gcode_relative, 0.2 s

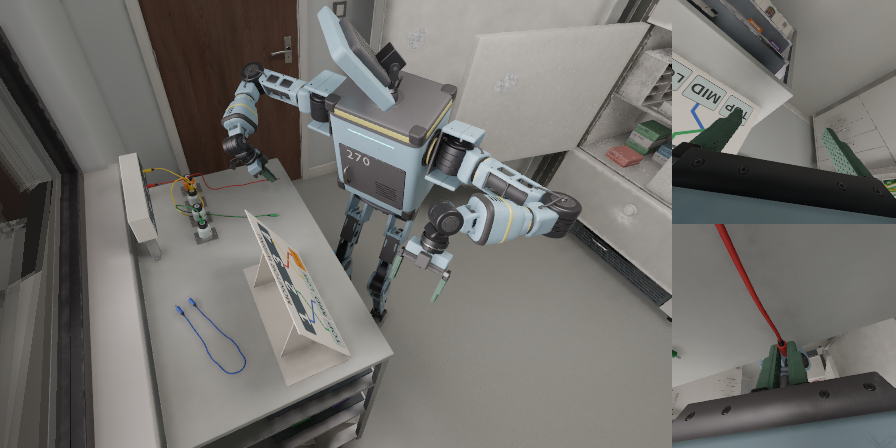R 196 -384 44, -41 39 -82, -69 -72 0, 11. L 441 339 200, 42 -1 -91, 1 100 -1, 110. Base. Camera 1050 454 1031, -59 -36 -73, -56 83 5

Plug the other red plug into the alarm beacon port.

T1 G91 G1 X5.0 Y-6.2 Z39.5 A-1.6 B-3.7 C0.5 S0.2
